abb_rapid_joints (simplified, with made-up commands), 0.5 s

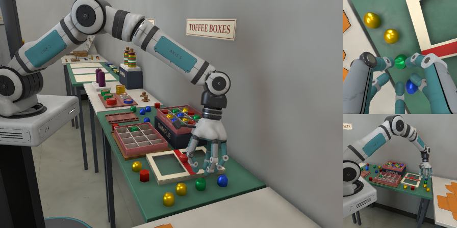R joints 5 47 74 -19 64 -33, 688 -128 67, -9 -29 -95, 78 57 -25, 41, tips 0 -29 146, 27 -8 146, 17 23 146, -17 23 146, -27 -9 146. Torso joints 605. Base. Camera 631 -783 473, -6 94 -34, 100 8 3
MoveAbsJ [5.0,47.0,74.1,-19.0,64.0,-33.1], v10, fine, tool0;
g_MoveTo 41.1;
Set_thumb [0.0,-28.5,146.0];
Set_index [27.4,-8.5,146.4];
Set_middle [16.7,22.9,146.3];
Set_ring [-16.8,23.3,146.3];
Set_little [-27.2,-8.9,146.4];
Set_torso [604.8];
Set_base [0.0,0.0,0.0];

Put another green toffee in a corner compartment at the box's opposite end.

MoveAbsJ [5.1,47.5,74.8,-19.6,62.6,-32.4], v30, fine, tool0;
g_MoveTo 41.3;
Set_thumb [0.0,-28.6,146.0];
Set_index [27.0,-8.4,146.4];
Set_middle [16.9,22.9,146.2];
Set_ring [-16.7,23.3,146.2];
Set_little [-27.1,-8.9,146.4];
Set_base [0.2,0.1,0.0];
